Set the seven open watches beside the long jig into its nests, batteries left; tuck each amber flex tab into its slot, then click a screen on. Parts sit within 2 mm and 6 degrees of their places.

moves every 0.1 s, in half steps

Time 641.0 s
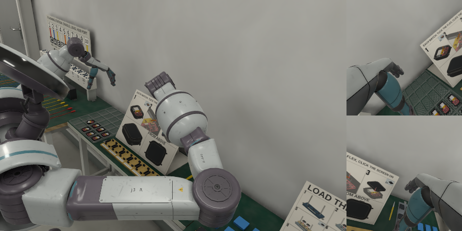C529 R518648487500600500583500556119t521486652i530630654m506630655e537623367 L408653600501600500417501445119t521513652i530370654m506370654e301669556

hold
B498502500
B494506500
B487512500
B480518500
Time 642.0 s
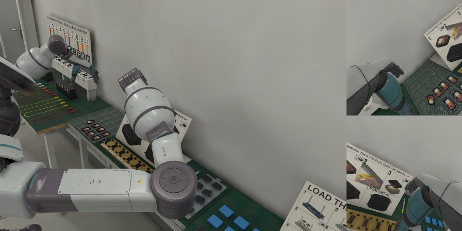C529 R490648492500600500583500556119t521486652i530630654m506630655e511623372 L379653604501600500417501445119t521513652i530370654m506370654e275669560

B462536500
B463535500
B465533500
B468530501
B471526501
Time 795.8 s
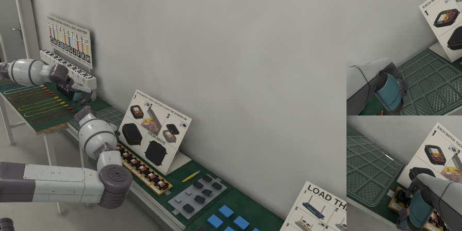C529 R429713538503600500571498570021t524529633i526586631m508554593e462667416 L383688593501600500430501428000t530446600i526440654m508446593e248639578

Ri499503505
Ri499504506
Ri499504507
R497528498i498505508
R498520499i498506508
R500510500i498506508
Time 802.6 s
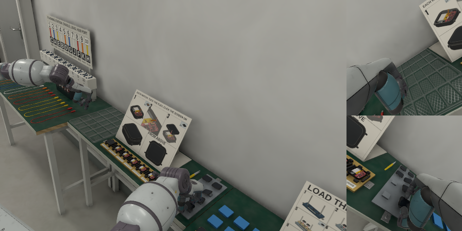C529 R534710439506600496570499571015t525533633i526582635m508554585e457648322 L383688593501600500430500428000t530446600i526440654m508446593e248639578

R481474521
R461478539e508492513
R445488557
R434494569
R429500575501500503500
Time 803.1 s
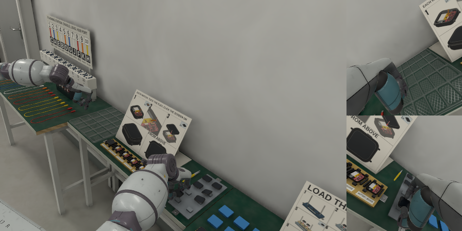C529 R521706453506600496570499571015t525533633i526582635m508554585e460648326 L383688593501600500430500428000t530446600i526440654m508446593e248639578

R427502576e520508542
R427500576e520506545
R427498576e519512550
R425500577e519516557
R425500577501500503500e520514560
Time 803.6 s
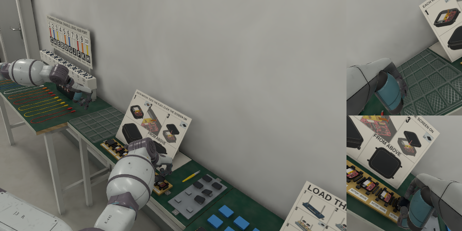C529 R500706473505600497570499571015t525533633i526581635m508554585e465651339 L383688593501600500430500428000t530446600i526440654m508446593e248639578

R427500576e519514564
R427502576e518516570
R427500576e516512572
R424500576e515514578
R425498577502500501500e511516583
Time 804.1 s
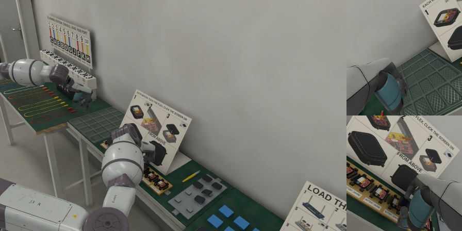C529 R480706494504600497570500571015t525533633i526581635m508554585e469655358 L383688593501600500430500428000t530446600i526440654m508446593e248639578

R427500579e509514583
R427500576e506512587
R427500576e503514592
R425500575e499514594
R427500576499502502500e495512596
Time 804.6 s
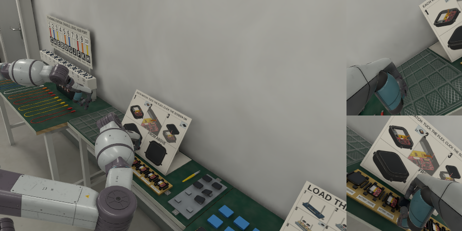C529 R460706514503600497571500571015t525533633i526581635m508554585e471659382 L383688593501600500430500428000t530446600i526440654m508446593e248639578

R428500574e492510594
R434504569502500501500e489510584
R443508558e486512570
R459514542e487512551
R472518527
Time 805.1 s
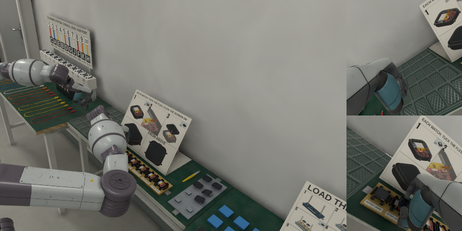C529 R445708530502600497571500570014t525533633i526581635m508554585e467662403 L383688593501600500430500428000t530446600i526440654m508446593e248639578

R487514513
hold
hold
hold
R500506500
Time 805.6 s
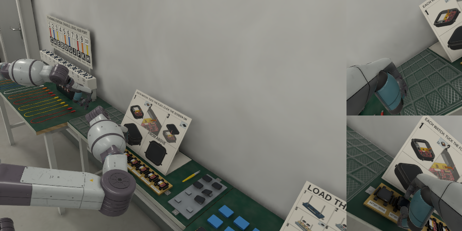C529 R444709531502600498571500570014t525533633i526581635m508554585e467663405 L383688593501600500430500428000t530446600i526440654m508446593e248639578

R500512500
R500514500
R500512500i500497499
R498508499t500501500i500499500
Rt500499500i500501500
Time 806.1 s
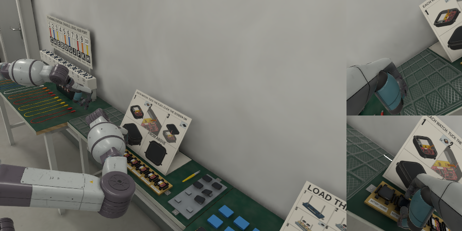C529 R444712531502600498571500571014t524533633i526581635m508554585e466665405 L383688593501600500430500428000t530446600i526440654m508446593e248639578

hold
Rt500498500i500501500
Rt500498500i500502500
Rt500496500i500504500
Ri499505500
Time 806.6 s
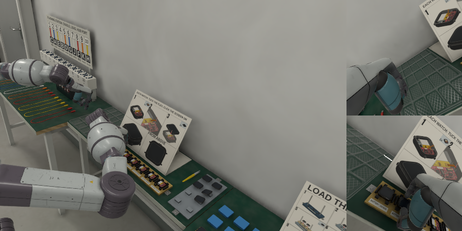C529 R444712531502600498571500571020t524530633i526585635m508554585e466665405 L383688593501600500430500428000t530446600i526440654m508446593e248639578

Rt500498500m500500504
Rm500500506
R500498500m500500506
R500490500m500500504
R500484500m500500503
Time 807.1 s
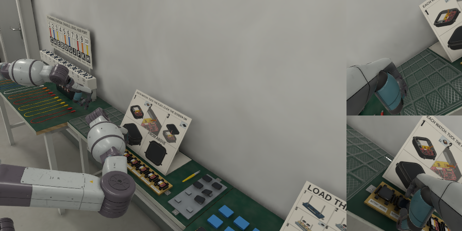C529 R444711531502600498571500571022t524528633i525588636m508554591e466664405 L383688593501600500430500428000t530446600i526440654m508446593e248639578

R494488491
R489496480
R487502477e504498483
R487504477e505498486
R493506486e502502489
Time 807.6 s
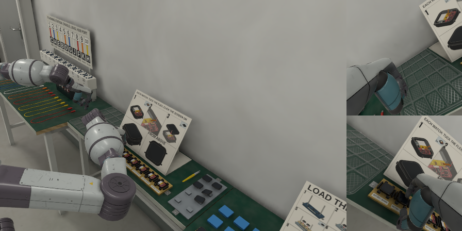C529 R441710526502600498571500571022t524528633i525588636m508554593e467664402 L383688593501600500430500428000t530446600i526440654m508446593e248639578

R498510496e499504497
R500516500
R500522500
R498528499
R498534499
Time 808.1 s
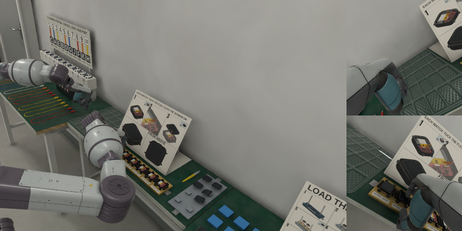C529 R441712526503600499571498570022t524528633i525587632m508554593e467665401 L383688593501600500430501428000t530446600i526440654m508446593e248639578

R498534499
Ri499502505 L502502501
hold
Ri499503507
R495526497
R498520499i499504508
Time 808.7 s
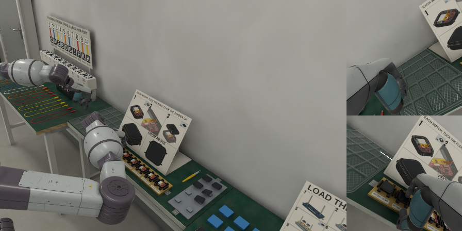C529 R441713526503600500571497570021t524528633i526586632m508554593e467666400 L383688593501600500430501428000t530446600i526440654m508446593e248639578

R500512500
R502504501i499505507
R500498500i498506506
R505486496e504482501
R515474489i499506502e508474491
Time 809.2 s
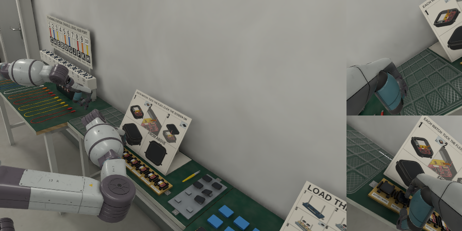C529 R442710526502600499571499571023t524528633i524589640m508554593e467664401 L383688593501600500430500428000t530446600i526440654m508446593e248639578

R537472470i500502499e512478465
R558482450i501498496e512484436
R573492436i501496496e511486416
R579496430e509486409
R580500429e504488409
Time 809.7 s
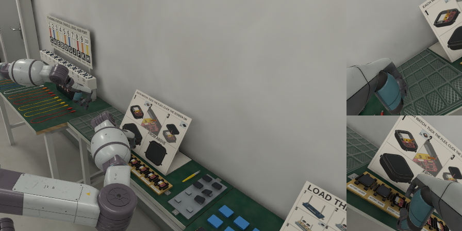C529 R457706512502600498571500571023t524528633i525588636m508554593e470660383 L383688593501600500430500428000t530446600i526440654m508446593e248639578

R582500430e501486406
R582500430e498486411
R583500428e494486416
R583500431500498500500e491486421
R584500434500496500500e489484424
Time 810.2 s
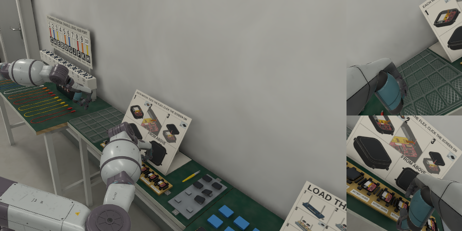C529 R480706493502600498570500571022t524528633i525588636m508554593e469656360 L383688593501600500430501428000t530446600i526440654m508446593e248639578

R586502435500496500500e488484432
R587502436500494500500e487488438
R589500440498492499500e487488445
R591500441498490499500e488484453
R591502441498490499500e489486459
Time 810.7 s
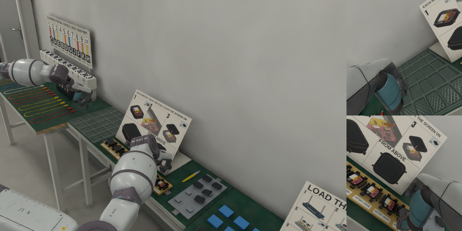C529 R504706477503600497565501576022t524528633i525588636m508554593e466652344 L383688593501600500430501428000t530446600i526440654m508446593e248639578

R590500443501490498500e490488464
R590498445501488498500
R592500444499488497500
R592500444499490497500
R589500444498490499500
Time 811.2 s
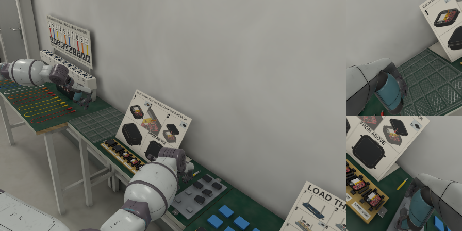C529 R526706463504600497557500582022t524528633i525588636m508554593e464650337 L383688593501600500430501428000t530446600i526440654m508446593e248639578

R581504449498490499500e499494497
R569510455499492497500e500496500
R552514466499494497500e498502499
R533516476
R517510490
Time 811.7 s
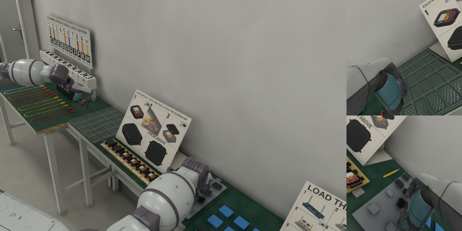C529 R545709451506600496551501586022t524528633i525588636m508554593e464650337 L383688593501600500430500428000t530446600i526440654m508446593e248639578

hold
hold
hold
R504518508503500499500
R508532513504500498500
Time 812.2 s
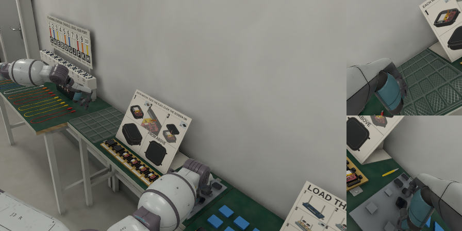C529 R546710451506600497551499586022t524528633i525588636m508554593e464651338 L383688593501600500430501428000t530446600i526440654m508446593e248639578

R505532511
R501518506
hold
R501502498
Rt500501500i500498500
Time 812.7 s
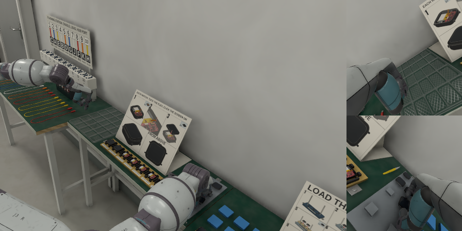C529 R547714452507600498551498586022t524528633i525588636m508554593e464653339 L383688593501600500430500428000t530446600i526440654m508446593e248639578

Rt500504500i501495500
Ri501495500
Rt500504500i501495500
Rt500498500i500499500
Rt500500499i500498499m500500499
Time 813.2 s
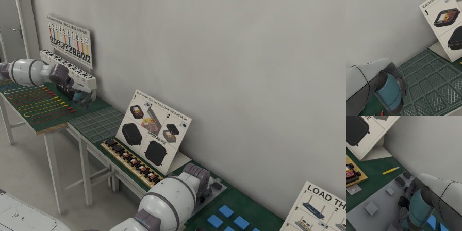C529 R547715452507600498551498586018t524530633i526583636m508554593e464653339 L383688593501600500430500428000t530446600i526440654m508446593e248639578

Rt500502499i500497498m500500496
hold
R500498500t500504499i500497499m500500496
R500494500i500497500m500500496
R500488500i500497500m500500496
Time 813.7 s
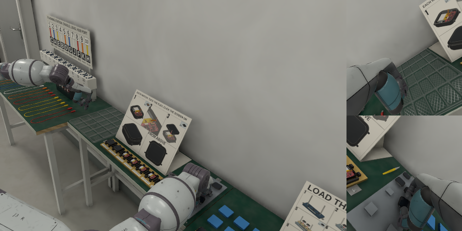C529 R547714452507600498551498586015t525533633i526581635m508554587e464653339 L383688593501600500430500428000t530446600i526440654m508446593e248639578

R500480500i501496499
R500478500t500503500m500500498
R499484502
hold
hold
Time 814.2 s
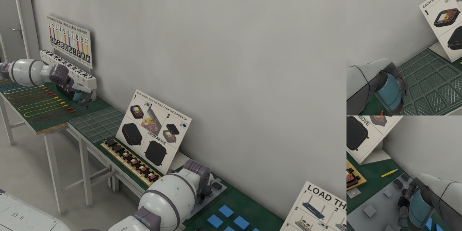C529 R547710452507600498551498586014t524533634i526581635m508554584e465652339 L383688593501600500430500428000t530446600i526440654m508446593e248639578

hold
R491486506
R477474513
R456476526e498488492
R435490538e499492494
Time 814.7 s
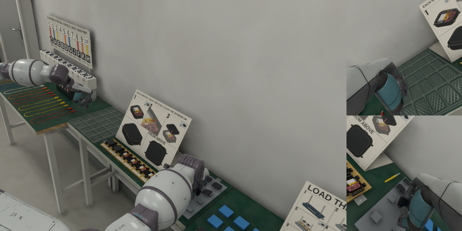C529 R540706457507600498551498586014t524533634i526580635m508554584e464650338 L383688593501600500430500428000t530446600i526440654m508446593e248639578

R421496548e502494501
R415498551e502498504
R413500552e503502507
R411500553e504506512
R411500553e505506518
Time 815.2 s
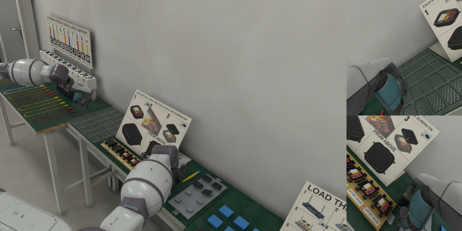C529 R516706470507600498551498586014t524533634i526580635m508554584e465650339 L383688593501600500430500428000t530446600i526440654m508446593e248639578

R411500553e508506524
R412500554e508508527
R412500554501500503500t501504498i500496499e509510533
R413500557e511512541
R416502556499504502500e512514549
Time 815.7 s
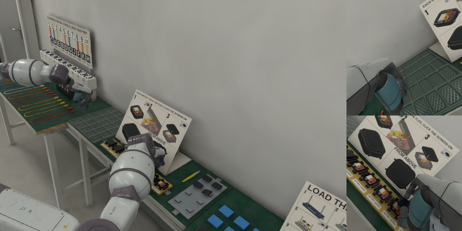C529 R493706485506600498552498586013t525534633i526580635m508554584e467652347 L383688593501600500430500428000t530446600i526440654m508446593e248639578

R418500563499506502500e513514559
R421500567501508503500e513514567
R422500568501512503500e511516576
R426500570499516502500e510518584
R428498574499518502500e508516595
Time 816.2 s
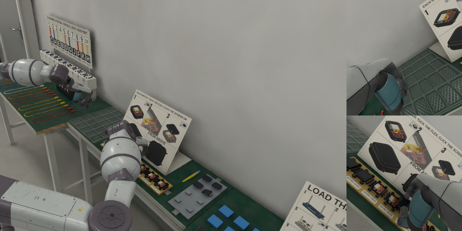C529 R471706503504600497561500579013t525534633i526580635m508554584e470657366 L383688593501600500430500428000t530446600i526440654m508446593e248639578

R430502574501518503500e504516597
R438506566501516503500e500516589
R447510556502514501500e496516577
R461514539500508500500
R473516522500504500500
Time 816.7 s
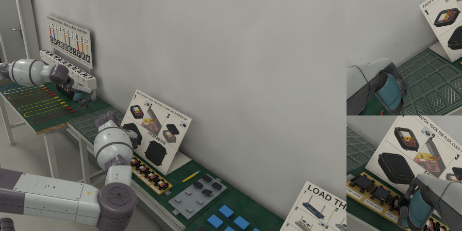C529 R457708518502600497570501571013t525534633i526580635m508554584e470661388 L383688593501600500430500428000t530446600i526440654m508446593e248639578

R485510511
hold
hold
hold
R500508500
R500514500
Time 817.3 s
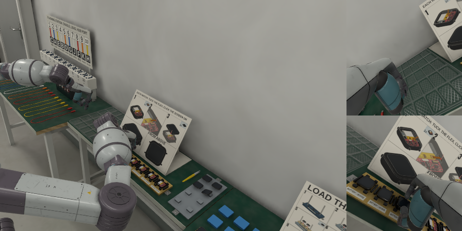C529 R456710519502600498571500571013t525534633i526580636m508554584e469663390 L383688593501600500430500428000t530446600i526440654m508446593e248639578

R500516500
R500512500t500502499i501497499
Rt500501500i500499500
R500502500t500499500i500501500
hold
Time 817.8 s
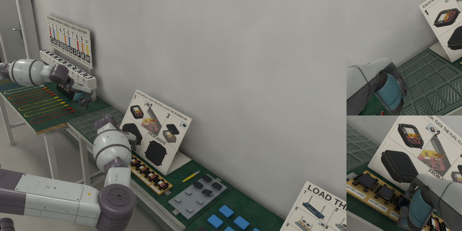C529 R456712519502600498571500571014t525534633i526581636m508554584e469664389 L383688593501600500430500428000t530446600i526440654m508446593e248639578

Rt500498500i500501500
Ri500501500
Rt500496501i499503500
Rt500495500i499507499m500500503
Rt500497500i499505500m500500505
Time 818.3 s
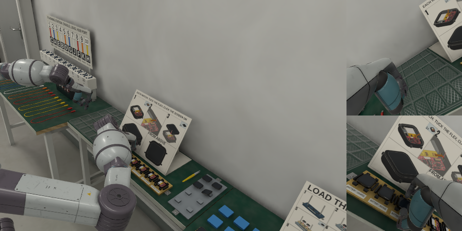C529 R456712519502600498571500571022t525528634i525586635m508554586e469664389 L383688593501600500430500428000t530446600i526440654m508446593e248639578

Ri500503500m500500506
R500498500m500500505
R500490500m500500504
R498484499
R494486491
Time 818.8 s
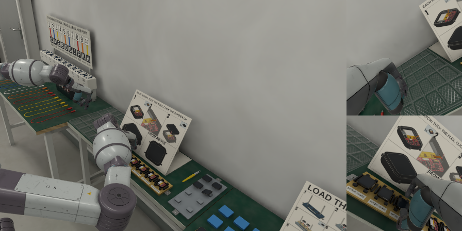C529 R456710518502600498571500571022t524528633i525588636m508554593e469663389 L383688593501600500430500428000t530446600i526440654m508446593e248639578

R488494482
R487502477
R487506477e500498486
R492508487
R497510498
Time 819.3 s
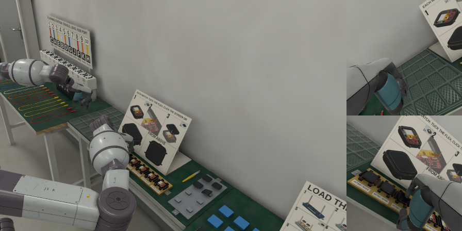C529 R453711514502600498571500571022t524528633i525588636m508554593e469663385 L383688593501600500430500428000t530446600i526440654m508446593e248639578

R500516500
R500522500
R498530499
R497536498i499501502
R497534498
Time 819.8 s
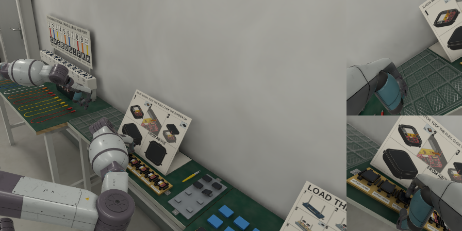C529 R453713514503600500571498570022t524528633i526586631m508554593e469665385 L383688593501600500430501428000t530446600i526440654m508446593e248639578

Ri499502505
Ri499502506
Ri499503507
R497528498
R498520499i498504508
R500512500
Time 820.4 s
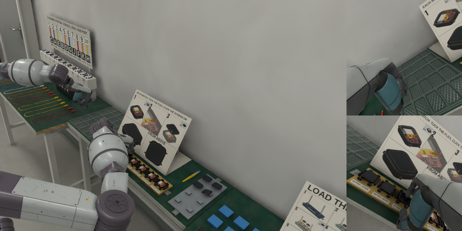C529 R453712514503600500571498570021t524528633i526586633m508554593e469665385 L383688593501600500430501428000t530446600i526440654m508446593e248639578

R500504500i498505507e502490508
R501498498e503486507
R505486496i499507504
R515474489i499506502
R536474472i500501499
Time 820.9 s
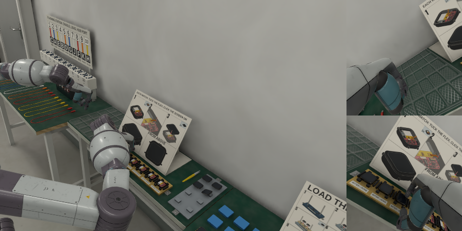C529 R455708513502600498571500571024t524528633i524592640m508554593e470662384 L383688593501600500430500428000t530446600i526440654m508446593e248639578

R555482451i501497496e504478440
R570492436i501496496e502480422
R579496430i501497497e498484414
R582502430e494486416
R582500430e491486421
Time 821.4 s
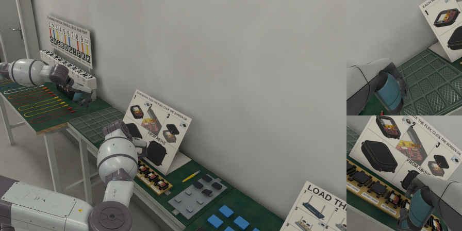C529 R473706497502600498571500571022t525528633i525588635m508554593e470657364 L383688593501600500430500428000t530446600i526440654m508446593e248639578

R582500430e489486424
R582500433e488482429
R587502440
R594502448
R597502457498500499500
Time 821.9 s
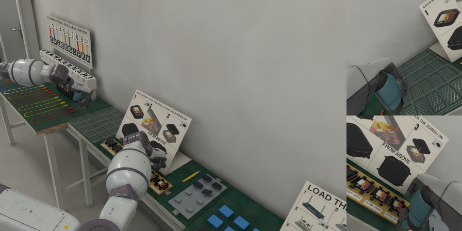C529 R497706480502600498571501571022t525528633i525587635m508554593e467654347 L383688593501600500430501428000t530446600i526440654m508446593e248639578

R600500464
R602500475499500497500e503486499
R604500486499500497500
R605498494498500496500
R604500496
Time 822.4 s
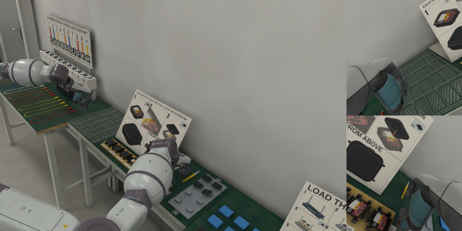C529 R525706474503600496570501571022t525528633i525587635m508554593e468652348 L383688593501600500430500428000t530446600i526440654m508446593e248639578

R595504495499500497500
R579510494499500497500
R559514492e503500517
R537516492499500497500
R518510495
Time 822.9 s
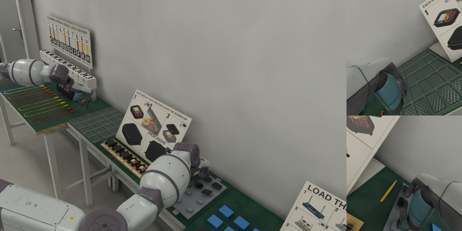C529 R544708472504600495570501571022t525528633i525587635m508554593e469652355 L383688593501600500430500428000t530446600i526440654m508446593e248639578

hold
hold
hold
R507518505501500498500
R512532511502500497500
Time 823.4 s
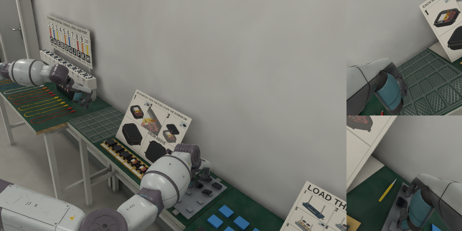C529 R545710472505600495570500571022t525528633i525587635m508554593e469653356 L383688593501600500430500428000t530446600i526440654m508446593e248639578

R510532510
R504516505
R500506500
hold
hold
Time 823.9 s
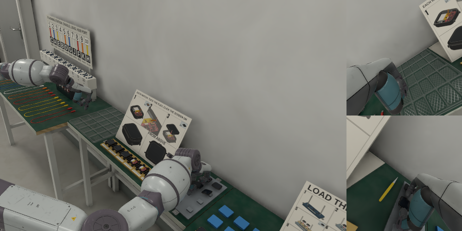C529 R547714474506600496570499571022t525528633i525587635m508554593e469655357 L383688593501600500430500428000t530446600i526440654m508446593e248639578

Rt500501500i500498500
Rt499504500i500495500
hold
Rt500504500i501495500
Ri500496500
Rt500499499i500498499
